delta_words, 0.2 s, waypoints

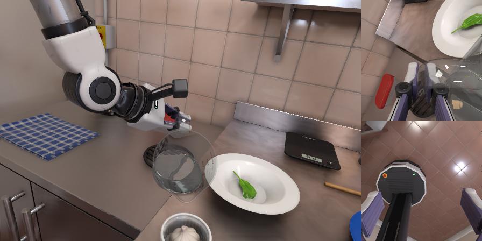R 87 137 -98, 0 100 0, 32 0 -95, 96. L 27 198 455, 69 45 57, 11 71 -69, 8. Camera 377, 4 39 92, 99 -11 0

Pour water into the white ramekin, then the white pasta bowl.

R left 1 tipaway 0 L right 1 near 2 tipaway 0 close 8
